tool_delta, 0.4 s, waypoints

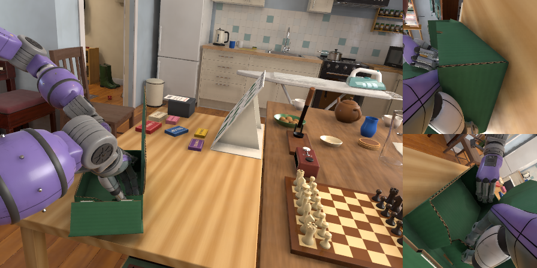R -132 393 553, 35 93 8, -22 0 98, 0, tips 16 42 123, 22 54 125, 4 52 124, -13 50 121. L -171 418 765, 77 61 18, -22 -1 98, 4, tips 11 -33 124, 21 -52 123, 4 -53 124, -12 -53 121. Base. Camera 1230, 4 36 93, 99 -11 0

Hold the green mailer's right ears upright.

R500500504500501500500t504532482i497480490m501491495r501496498 L509498508497495501496t507469487i499509496m501505498r500503499 B500500500
